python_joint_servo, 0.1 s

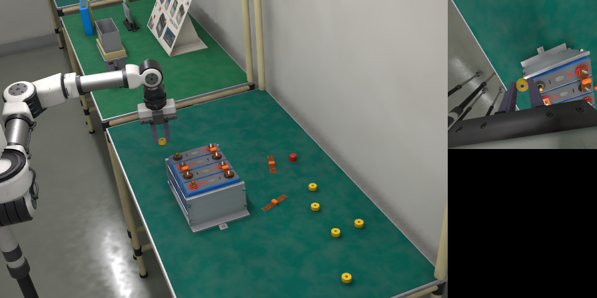R joints -101 101 89 94 79 90 -90, 557 434 182, -1 0 -100, 99 13 -1, 24. Torso joints 645. Base. Camera 771 -1079 1160, -1 82 -57, 100 -4 -8
arm.servo_j([-1.767, 1.770, 1.556, 1.635, 1.371, 1.579, -1.575])
arm.gripper.move(0.024)
torso.move(0.645)
base.move(0.000, 0.000, 0.000)

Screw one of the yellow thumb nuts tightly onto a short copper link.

arm.servo_j([-1.699, 1.780, 1.538, 1.682, 1.354, 1.585, -1.542])
arm.gripper.move(0.000)
